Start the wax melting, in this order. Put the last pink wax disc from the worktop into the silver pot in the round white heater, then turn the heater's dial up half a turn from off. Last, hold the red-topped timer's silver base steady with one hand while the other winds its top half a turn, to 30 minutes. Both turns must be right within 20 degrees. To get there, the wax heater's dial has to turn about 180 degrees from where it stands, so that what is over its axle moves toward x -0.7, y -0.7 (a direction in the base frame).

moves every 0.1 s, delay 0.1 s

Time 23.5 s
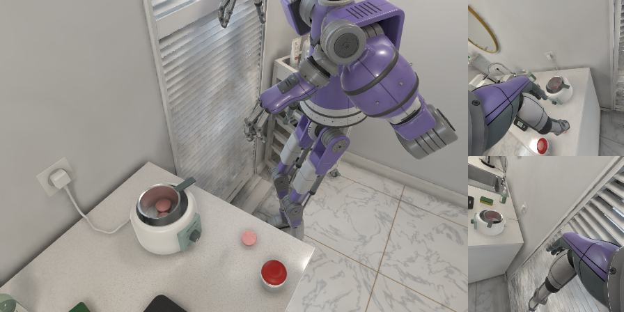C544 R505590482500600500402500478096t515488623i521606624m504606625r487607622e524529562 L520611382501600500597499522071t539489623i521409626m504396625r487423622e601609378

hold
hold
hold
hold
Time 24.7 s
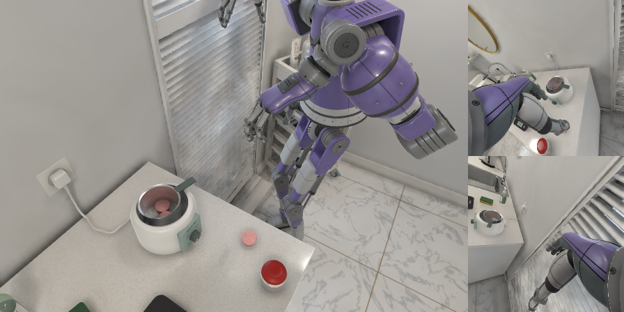C544 R505590482500600500402500478096t515488623i521606624m504606625r487607622e524529562 L520611382501600500597499522071t539489623i521409626m504396625r487423622e601609378

hold
hold
hold
hold
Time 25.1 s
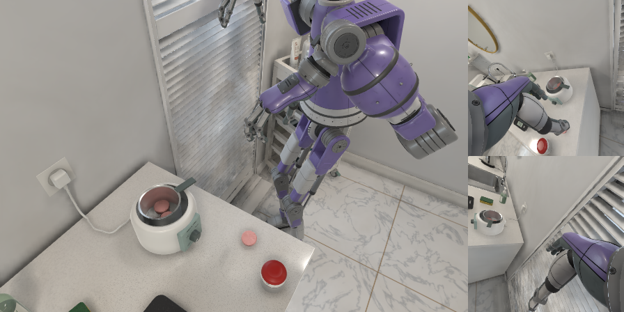C544 R505590482500600500402500478096t515488623i521606624m504606625r487607622e524529562 L520611382501600500597499522071t539489623i521409626m504396625r487423622e601609378

hold
hold
hold
hold
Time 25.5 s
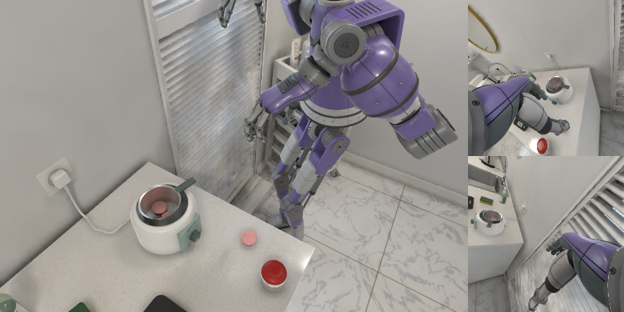C544 R505590482500600500402500478096t515488623i521606624m504606625r487607622e524529562 L520611382501600500597499522071t539489623i521409626m504396625r487423622e601609378

hold
hold
hold
hold
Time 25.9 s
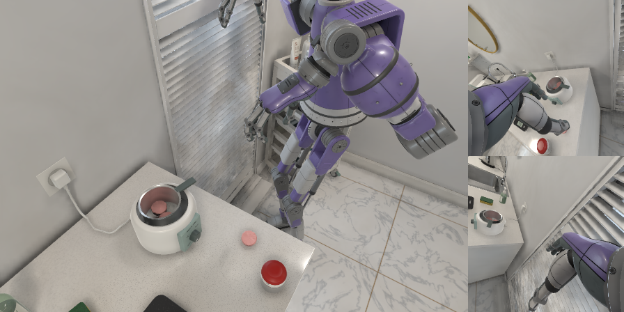C544 R505590482500600500402500478096t515488623i521606624m504606625r487607622e524529562 L520611382501600500597499522071t539489623i521409626m504396625r487423622e601609378

hold
hold
hold
hold
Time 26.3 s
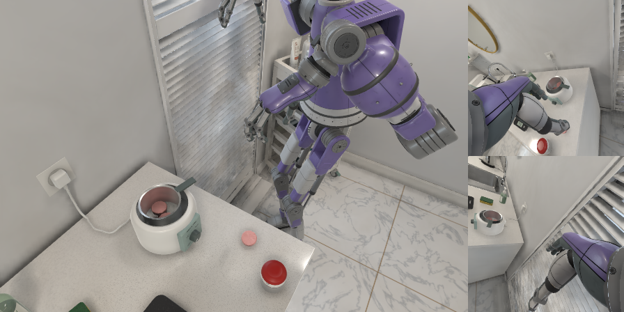C544 R505590482500600500402500478096t515488623i521606624m504606625r487607622e524529562 L520611382501600500597499522071t539489623i521409626m504396625r487423622e601609378

hold
L498512497500495500500
L496526494500489500500
L493543490500481500500
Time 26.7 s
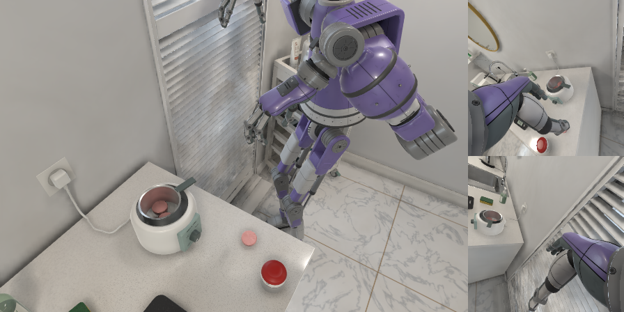C544 R505590482500600500402500478096t515488623i521606624m504606625r487607622e524529562 L520615381501600500596499529071t539489623i521409626m504396625r487423622e602612379

L492553487499476501500
L491561485499472502500
L490564485499469502500e508513506
L490563485499465502500e499500500
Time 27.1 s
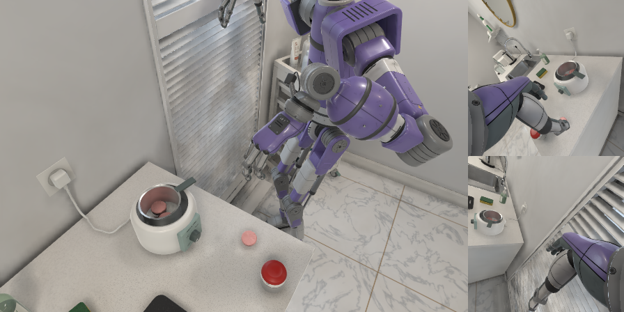C544 R505590482500600500402500478096t515488623i521606624m504606625r487607622e524529562 L516639376499600500578501562071t539489623i521409626m504396625r487423622e605619382

L490559486499463502500e489487493
L492545490499466502500e482475488
L495531492499471502500e478481490
L498522493498473502500e478508498
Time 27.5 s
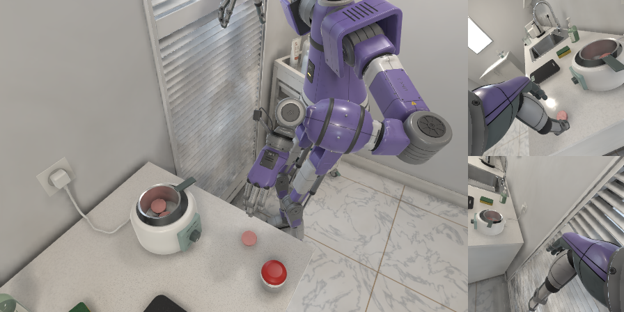C544 R505590482500600500402500478096t515488623i521606624m504606625r487607622e524529562 L513658371498600498541503591071t539489623i521409626m504396625r487423622e599612378

L498522493499470502500e473537508
L496524495500465502500
L495524496499463502500
L496523498499465501500e464536517
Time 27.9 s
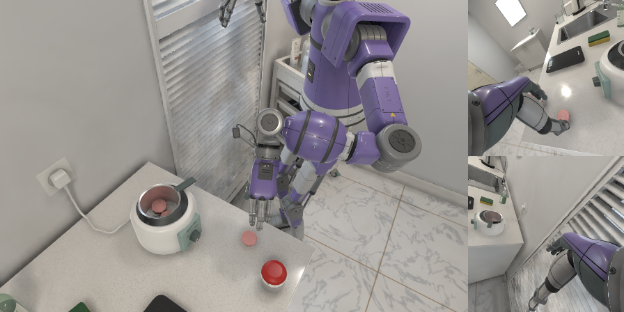C544 R505590482500600500402500478096t515488623i521606624m504606625r487607622e524528562 L511667368496600495495504600071t539489623i521409626m504396625r487423622e586629383

L496520498499467501500e467506504
L496520496500467501500e468480493
L498519493499467502500e469471490
L499517495499471501500e474479495
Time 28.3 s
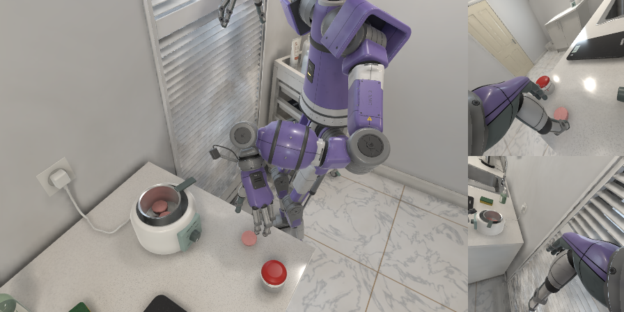C544 R505589482500600500402500478096t515488623i521606624m504606625r487607622e524528562 L510675367497600493450505586071t539489623i521409626m504396625r487423622e573626383

L499513497500478501500e480490499
L498506499500487501500e488495501
hold
L500500500
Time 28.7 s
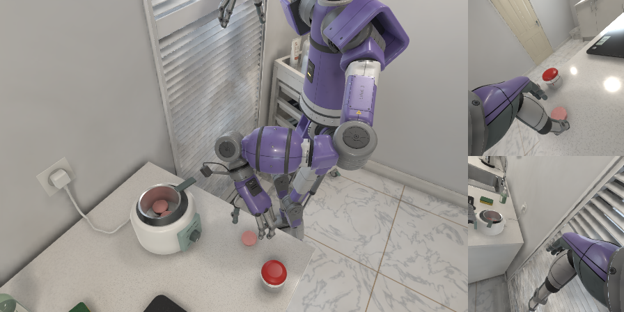C544 R505590482500600500402500478096t515488623i521606624m504606625r487607622e524528562 L509679366498600492432505573071t539489623i521409626m504396625r487423622e567623383

hold
hold
hold
hold
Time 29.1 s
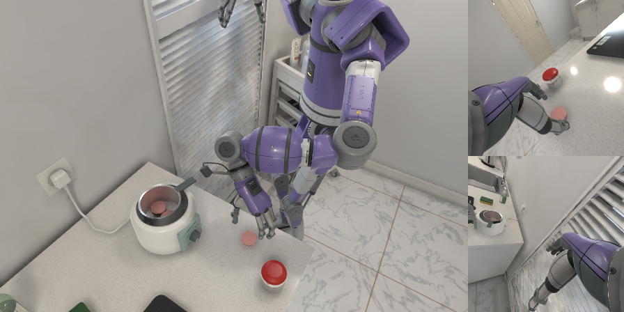C544 R505590482500600500402501478096t515488623i521606624m504606625r487607622e524528562 L509679366498600492433505574071t539489623i521409626m504396625r487423622e567624383

hold
hold
hold
hold
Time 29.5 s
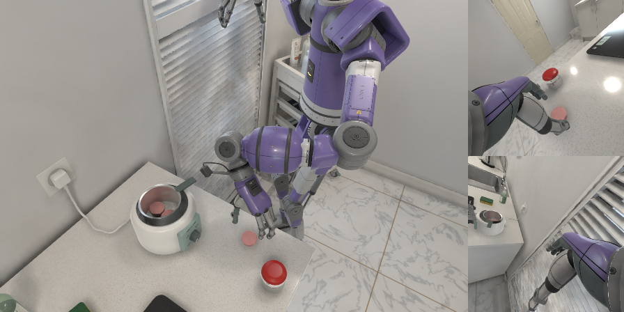C544 R505590482500600500402500478096t515488623i521606624m504606625r487607622e524528562 L509679366498600492433505574071t539489623i521409626m504396625r487423622e567624383

hold
hold
hold
hold
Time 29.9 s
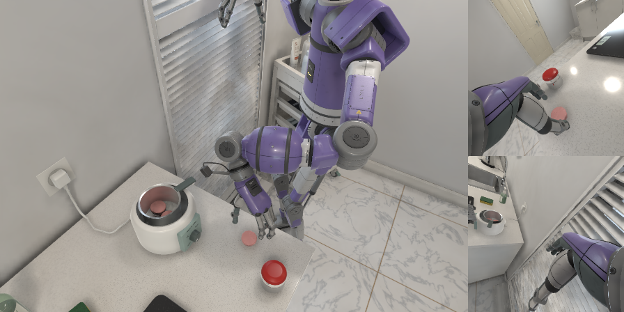C544 R505590482500600500402500478096t515488623i521606624m504606625r487607622e524528562 L510679366498600492433505574071t539489623i521409626m504396625r487423622e567624383

hold
hold
hold
hold
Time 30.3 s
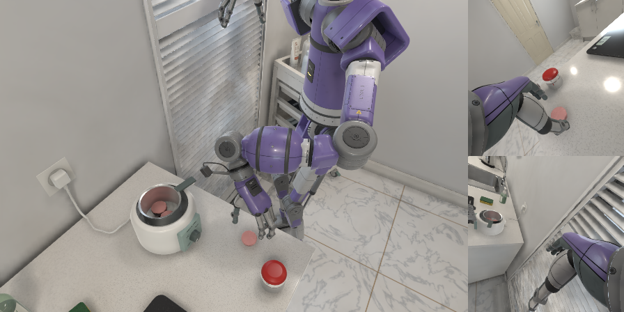C544 R505590482500600500402500478096t515488623i521606624m504606625r487607622e524528562 L510679366498600492433505574071t539489623i521409626m504396625r487423622e567624383

hold
hold
hold
hold
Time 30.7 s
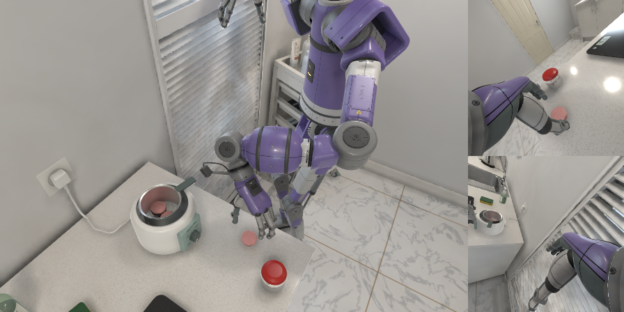C544 R505590482500600500402500478096t515488623i521606624m504606625r487607622e524528562 L509679366498600492433505574071t539489623i521409626m504396625r487423622e567624383

hold
hold
hold
hold
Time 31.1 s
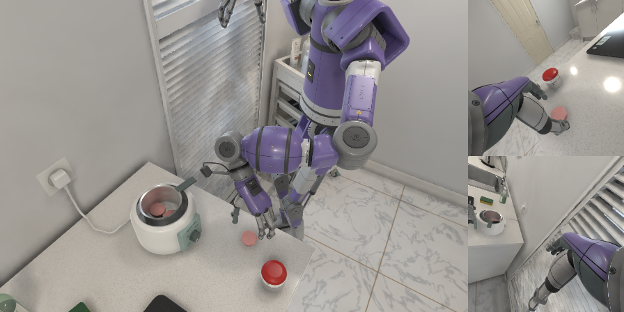C544 R505590482500600500402500478096t515488623i521606624m504606625r487607622e524528562 L509679366498600492433505574071t539489623i521409626m504396625r487423622e567624383

hold
hold
hold
hold
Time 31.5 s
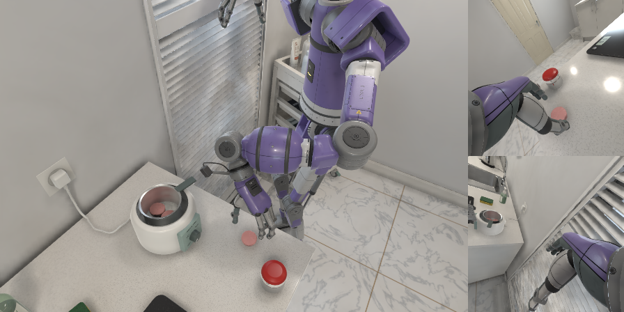C544 R505590482500600500402500478096t515488623i521606624m504606625r487607622e524528562 L509679366498600492433505574071t539489623i521409626m504396625r487423622e567624383

hold
hold
hold
hold
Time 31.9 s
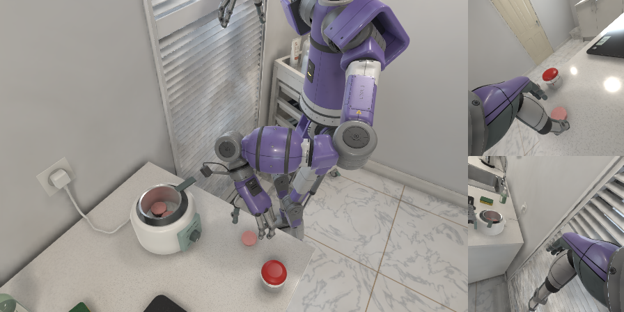C544 R505590482500600500402500478096t515488623i521606624m504606625r487607622e524528562 L509679366498600492433505574071t539489623i521409626m504396625r487423622e567624383

hold
hold
hold
hold
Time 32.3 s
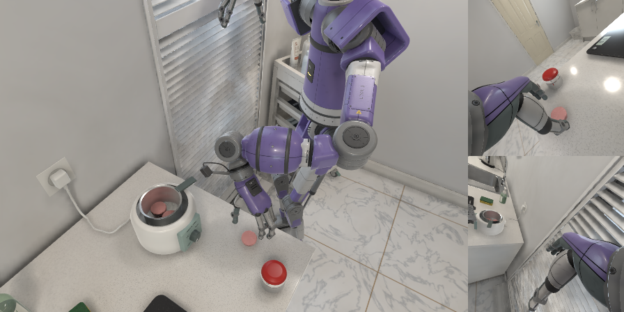C544 R505590482500600500402500478096t515488623i521606624m504606625r487607622e524528562 L509679366498600492433505574071t539489623i521409626m504396625r487423622e567624383

hold
hold
hold
hold
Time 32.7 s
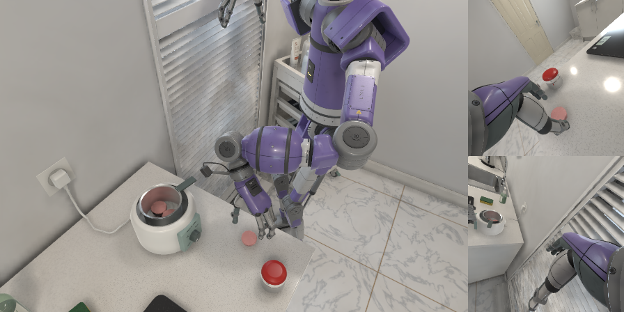C544 R505590482500600500402500478096t515488623i521606624m504606625r487607622e524528562 L509679366498600492433505574071t539489623i521409626m504396625r487423622e567624383

hold
hold
hold
hold
